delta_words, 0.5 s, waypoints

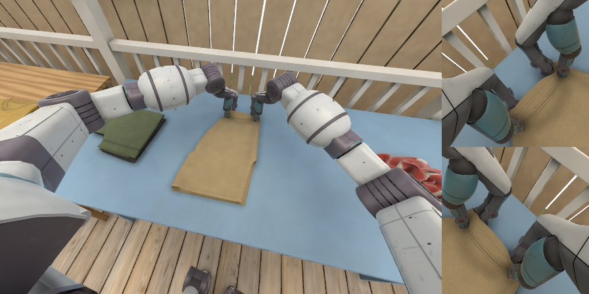R 173 597 607, -5 99 -13, -13 12 98, 0, tips 22 46 153, 29 64 154, 6 64 154. L 41 598 631, -2 99 -13, -53 -12 -84, 0, tips 25 -45 153, 32 -66 155, 6 -61 153. Base. Head 22 55. Camera 1420, 0 82 58, 100 0 0

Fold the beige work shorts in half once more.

R up 25 near 8 tipaway 0t504537484i499477489m501489494 L left 4 up 24 near 8 tipaway 0t501464484i497525489m501511495 B500500500 E500500
